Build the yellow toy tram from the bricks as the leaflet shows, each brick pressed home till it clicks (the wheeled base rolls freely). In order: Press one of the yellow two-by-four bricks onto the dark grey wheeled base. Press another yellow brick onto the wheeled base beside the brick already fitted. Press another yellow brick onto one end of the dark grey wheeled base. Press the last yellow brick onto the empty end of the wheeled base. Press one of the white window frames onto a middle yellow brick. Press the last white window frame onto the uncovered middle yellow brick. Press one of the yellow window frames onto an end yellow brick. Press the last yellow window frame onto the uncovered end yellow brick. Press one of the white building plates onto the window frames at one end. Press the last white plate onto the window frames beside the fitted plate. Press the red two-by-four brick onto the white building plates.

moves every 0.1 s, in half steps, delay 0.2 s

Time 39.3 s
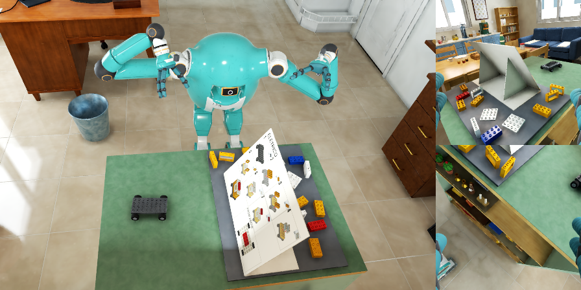C549 R472724515535577446439475425126t500425646i512574647m488574647e394727546 L610706520448509415417517553126t500575645i512426647m488426647e661772579

hold
R500494500 L500494500
R499482503e502486495 L499482503e500484500
R499466503498500501500e503474492 L500466504498500501500e496470500
R501452502e504460494 L500452504497500499500e498458501
R501444502e503450501 L501444502e503444501
R499450503497500499500e502454504 L501448502e499450503
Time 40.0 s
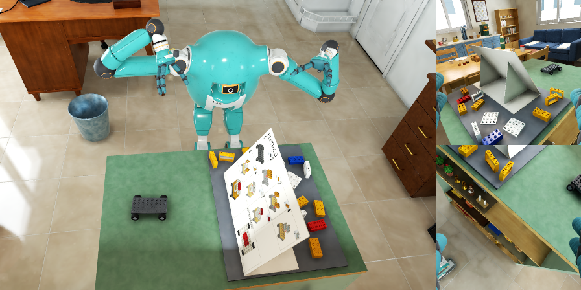C549 R471718515535576446439474425126t500425646i512574647m488574647e394723545 L610700520448508415417517553126t500575645i512426647m488426647e661768578

R499454503e500460506 L501454502e493458505
R498452501e501454508 L499452503498500501500e494456507
R500456500e501456508 L501456502e493458509
R501460502e500460511 L501460502e492462512
R500462500e501462513 L500464500e491462515
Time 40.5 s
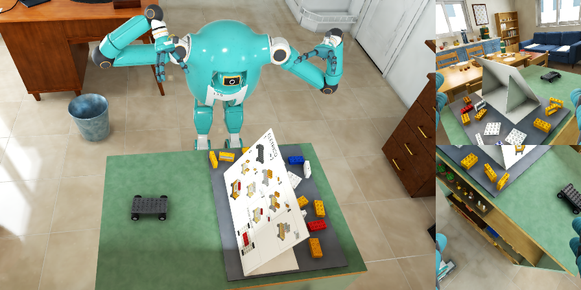C549 R471704516535576445439474425126t500425646i512574647m488574647e395710546 L610686521447507415417518553126t500575645i512426647m488426647e660755579

R499466498e501464513 L499468498e492464516
R500476496502500499500e501474513 L501476493503498501500e489470520
R501490493504500500500e502486510 L503492490504500500500e484482524
R500502494 L501504493e490494517
L500508496
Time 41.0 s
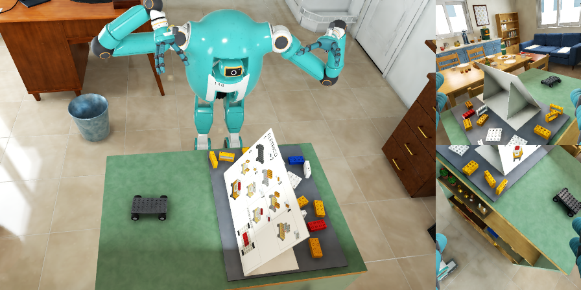C549 R471695516536576446439474425126t500425646i512574647m488574647e395700550 L610677520448507415417518553126t500575645i512426647m488426647e658745583

hold
R501492502
hold
L499496492503498497500t500492500i500509500m500509500
L497492471508498493500t500488500i500512500m500512500
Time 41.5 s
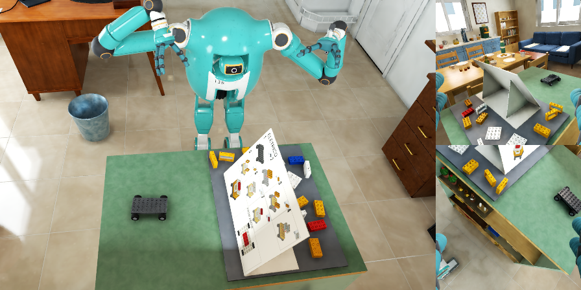C549 R472696515535577446440475424126t500425646i512574647m488574647e395700550 L610678520447509415417517553126t500575645i512426647m488426647e657745585

L473492455517500484500t500489500i500511500m500511500
L437498446527502472500t500491500i500511500m500511500
L422504447530502468500t500493500i500511500m500511500
L436504459524500475500t500494500i500511500m500511500
L448504467520500479500t500494500i500510500m500510500e508378482
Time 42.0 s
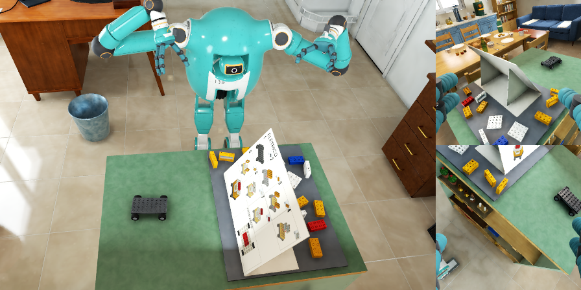C549 R472696515535577446439475424126t500425646i512574647m488574647e395700550 L601679509450530419421521557102t500561646i512442647m488442647e664727581

L451502470520502479500t500494500i500504500m500504500e499386477
L456502471518502482500t500493500i500503500m500503500e487404462
L458504472517500484500t500499500i500503500m500503500e477438438
R500500500 L461504473516502485500t500503500i500500499m500500499e465470413
L459504473517502484500t500497500i500501500m500501500e455482400
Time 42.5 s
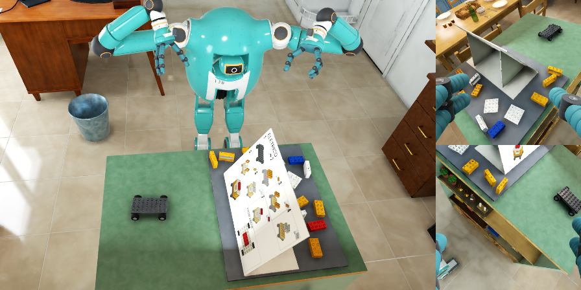C549 R472696515535577446439475424126t500425646i512574647m488574647e395700550 L588681500459555427425525562082t500551646i512452647m488452647e666694574

L453506469520502481500t500491500i500506500m500506500e440482390
L433510458528504473500t500498499i500501500m500501500
L418516451533508465500t500496499i500503500m500503500e394442383
L413528456535512460500t500501500i500497500m500497500e389430407
L427542469534514460500e405430441
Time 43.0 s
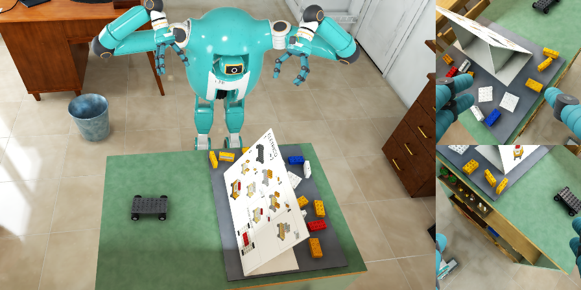C549 R472696515535577446439475425126t500425646i512574647m488574647e395700550 L574684491470577443433525569075t500548646i512456647m488456647e651686546

L463562500522516465500e453452480
L497582525515520472500e496492500
L510598524514520481500e509528496
L506602509516518487500
L497606493520514490500
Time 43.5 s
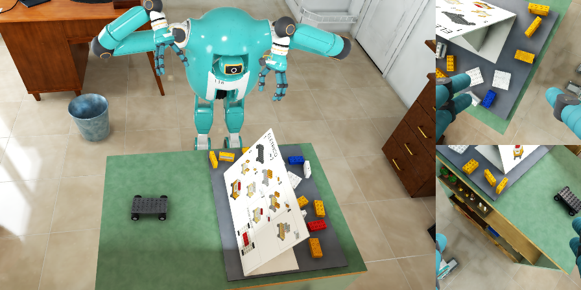C549 R471696515535577446439475424126t500425646i512574647m488574647e395700550 L563701489492594467453526584078t500548646i512453647m488453647e633673533

L491604482520512492500
L488604477523512493500
L487602473524510495500
L483600470522510495500
L480596467518508497500
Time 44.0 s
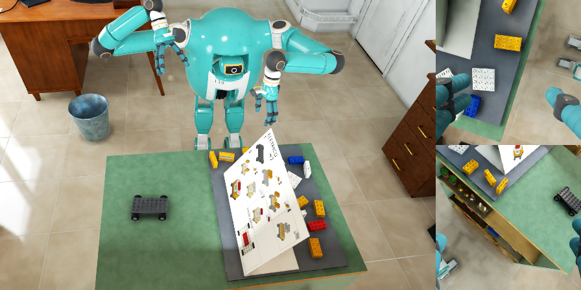C549 R472696515535577446439475424126t500425646i512574647m488574647e395700550 L562730487498599487466512593078t500548646i512453647m488453647e630687527

L475588465512506497500
L472576464507504497500
L472554468
L478536477
L489518489
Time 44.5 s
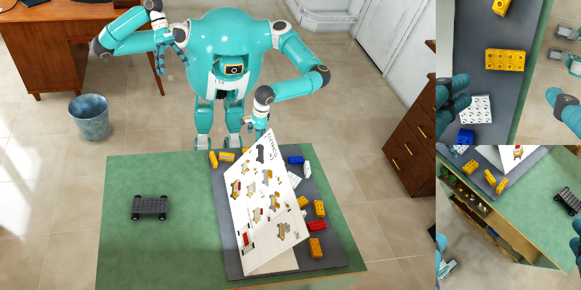C549 R472696515535577446439475424126t500425646i512574647m488574647e395700550 L556753478501600501472500596078t500548646i512453647m488453647e618700520

hold
hold
L500500500
L498504501
L496520502
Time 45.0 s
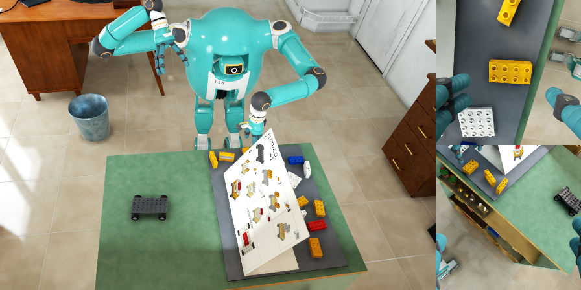C549 R472696515535577446439475424126t500425646i512574647m488574647e395700550 L554757475501600500472500596078t500548646i512453647m488453647e614702519

L494540502501502502500
L496556502
L498560501
L498546501
L500528500
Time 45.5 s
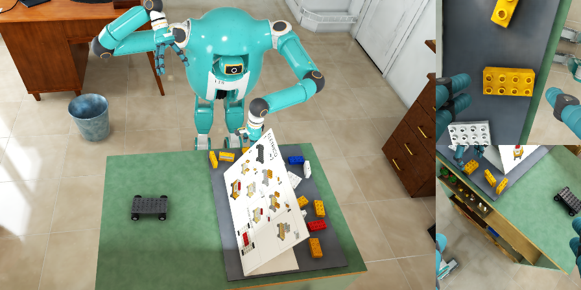C549 R472696515535577446439475424126t500425646i512574647m488574647e395700550 L553766476500600500473500596078t500548646i512453647m488453647e614706519

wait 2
L500500500
hold
Lt500495500i500505500m500505500
Lt500488500i500512500m500512500
Li500512500m500512500
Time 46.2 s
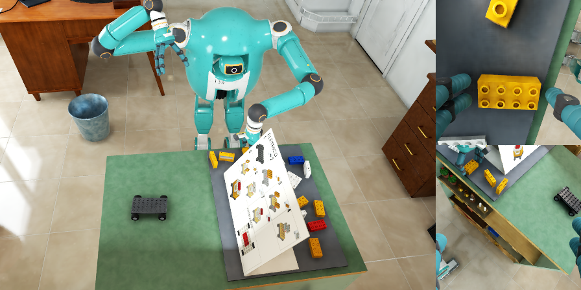C549 R472696515535577446439475424126t500425646i512574647m488574647e395700550 L553772476500600500473500596078t500548646i512453647m488453647e614710519

Lt500499500i500501500m500501500
Lt500492498i500506499m500506499
Lt500479495i500515497m500515497
Lt500470491i500524495m500524495
Lt500472492
L500496500t500470492i500525495m500526495
